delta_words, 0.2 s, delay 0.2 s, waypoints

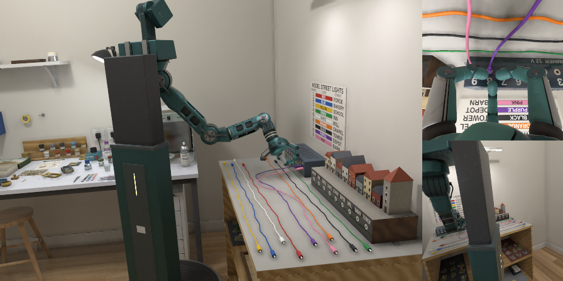R 357 513 1565, 63 77 7, 28 -31 91, 17, tips 0 -17 137, 13 8 136, -15 9 137. Base. Camera 572, -2 24 97, 100 7 0

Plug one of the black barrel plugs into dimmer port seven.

R left 20 up 10 away 80 tipnear 1 ccw 34 tipleft 1 close 2t500501500i500500500m501500500 B500500500
